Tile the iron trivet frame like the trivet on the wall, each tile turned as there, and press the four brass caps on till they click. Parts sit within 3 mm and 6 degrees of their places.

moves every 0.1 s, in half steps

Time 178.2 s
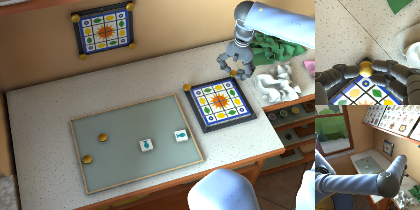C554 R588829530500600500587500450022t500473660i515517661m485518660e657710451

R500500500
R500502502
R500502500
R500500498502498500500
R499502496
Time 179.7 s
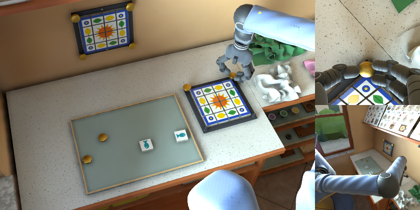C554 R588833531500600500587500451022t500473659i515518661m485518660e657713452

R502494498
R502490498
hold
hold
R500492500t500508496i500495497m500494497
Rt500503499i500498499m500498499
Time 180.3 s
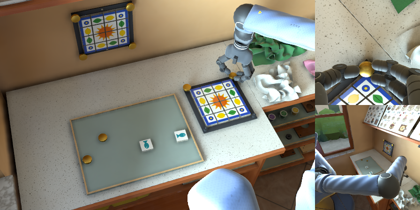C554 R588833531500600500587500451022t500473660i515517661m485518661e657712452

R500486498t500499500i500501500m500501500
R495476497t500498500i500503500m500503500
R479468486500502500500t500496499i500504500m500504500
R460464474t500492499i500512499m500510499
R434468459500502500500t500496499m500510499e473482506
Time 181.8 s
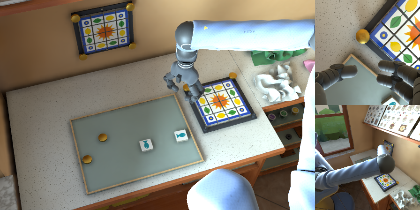C554 R529823497500600500583500444038t500469659i515530660m485530660e628704459

R404496443500502500500
R406496443500504500500
R406494443498504502500
R406496443498504502500e424502508
R406496445500504500500
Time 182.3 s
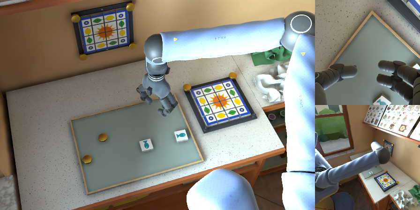C554 R503823482500600500581500441038t500469659i515530660m485530660e607704462

R404494443
R404496443500502502500
R406500443500504502500
R406504445500504500500e413508495
R406508445500504500500e410510491
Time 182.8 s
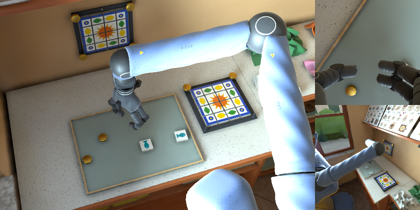C554 R479823468501600500579500439038t500469659i515530660m485530660e582704461

R408510444e414518492
R418514450500504502500e423522492
R429518458e433522492
R448516468500502502500e450522495
R466510477e467518497
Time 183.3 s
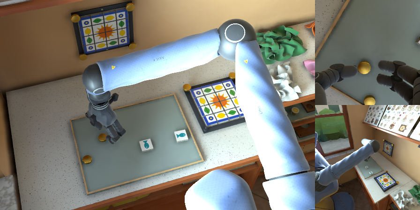C554 R457828456500600500577500436038t500469659i515530660m485530660e562708459

R482506485e481512498
R490504492500502500500e492508500
hold
hold
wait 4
R500500498
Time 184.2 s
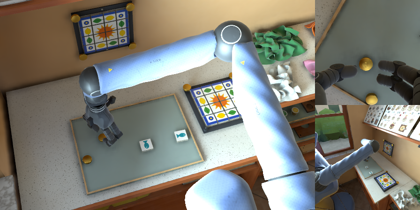C554 R455829455500600500577500436038t500469659i515530660m485530660e559710458

hold
hold
hold
R496512501
R495526503
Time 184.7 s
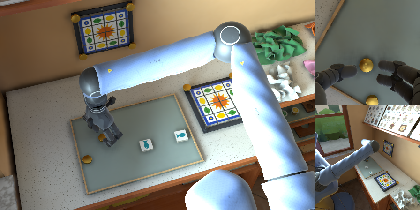C554 R455831455500600500577500436038t500469659i515530660m485530660e559710458

R496528501
R498518498
R499510496
R499504496
hold
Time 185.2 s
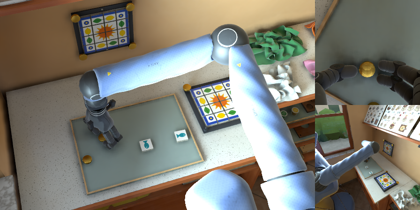C554 R455836455500600500577500436038t500469659i515530660m485530660e558714459

hold
Rt500505500i500496500m500496500
Ri500495500m500495500
Rt500505500i500495500m500495500
Rt500503500i500495500m500495500
Rt500502500i500495500m500495500
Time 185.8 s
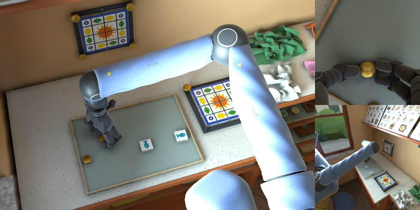C554 R455836455500600500577500436028t500474659i515525660m485524660e558714459

Rt500499500i500495500m500495500
Rt500497500i500495500m500495500
Ri500495500m500495500
Ri500495500m500499500
Ri500495500m500501500
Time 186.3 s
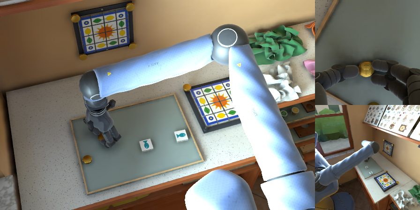C554 R455836455500600500577500436023t500472659i515517660m485518660e558714459

Rt500503500i500499500m500499500
Rt500506499i500499499m500497499
Rt500507498i500498498m500496499
Ri500497498
R500498498t500506497i500496497m500496498
R500486498t500507497i500495497m500495498
R504474499
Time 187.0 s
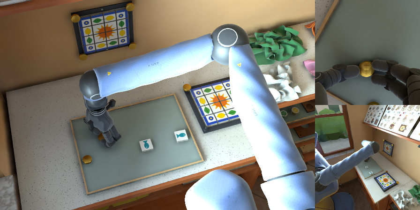C554 R455835455500600500577500436022t500473659i515518660m485518660e558713459

R520468500
R541466501500502500500
R571470507t500508496i500494497m500494497
R592478509500504500500t500509496i500493497m500493497e589484515
R602484508t500510495i500492496e601486515
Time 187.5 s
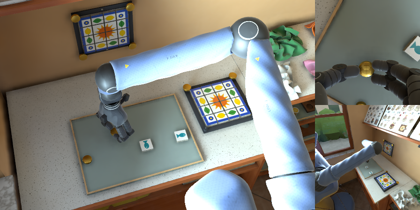C554 R470827457500600501575501434022t500473659i515518660m485518660e574708461

R604488508498504500500e601490511
R602490508498504498500m500492496e600496509
R602490508500504498500e597500505
R602492508500504498500e592478492
R603490510e590458480
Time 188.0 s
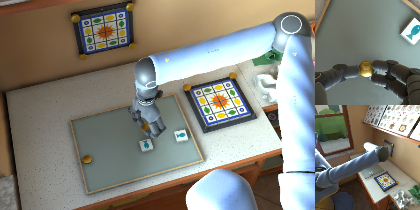C554 R499825460499600501573501431022t500473659i515518660m485518660e603704462

R602488508500502498500e592472482
R602490508500504498500e599494486
R602494508500504498500e601506486
R602500508500504498500e601510484
R600504509500504498500e600510480
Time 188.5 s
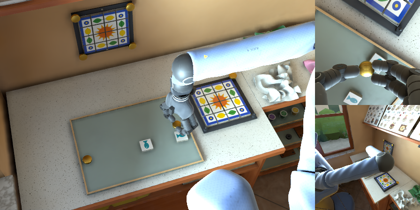C554 R528824463499600501571501429022t500473659i515518660m485518660e631701457

R598506509500504498500e596518479
R590510507500504498500e586520479
R575512506500504498500e571518480
R554512503e550518487
R535508501500502498500e533512491
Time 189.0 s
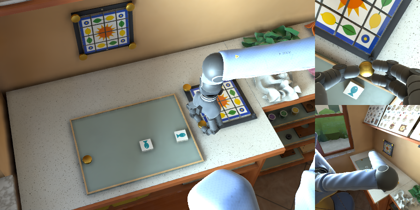C554 R551828465499600500568500427022t500473659i515518660m485518660e653705451

R518504500
R508502500
hold
hold
hold
R499500496
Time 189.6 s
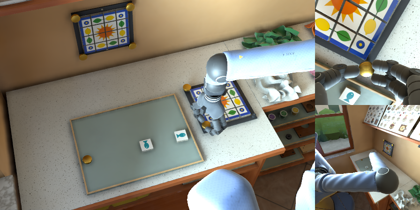C554 R554829465500600500568500427022t500473659i515518660m485518660e655705450

R501504494
R501504494
R499502496
R498504498
R498506498
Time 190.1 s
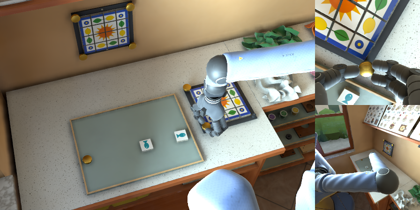C554 R554831465500600500568500427022t500473659i515518660m485518660e655706451

R500508498
R500508498
R500508498
R500510498
R500512498
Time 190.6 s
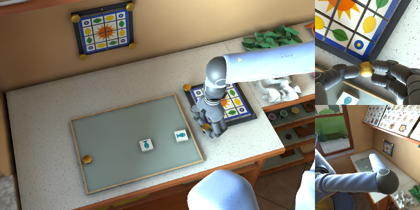C554 R554833465500600500568500427022t500473659i515518660m485518660e654708451

hold
R500510498
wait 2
R500504498
R500498498
R500494498
R500492498
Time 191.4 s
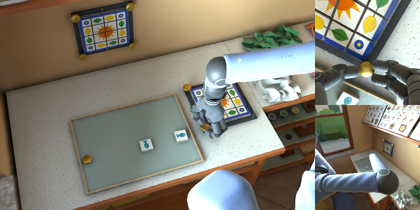C554 R554833465500600500568500427022t500473659i515518660m485519660e655708451

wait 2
R500494498t500505498i500496498m500496498
Rt500500499i500500499m500500499
R500486498t500498500i500502500m500502500
R495478497t500497500i500503500m500503500
R477470491t500496500i500506500m500506500
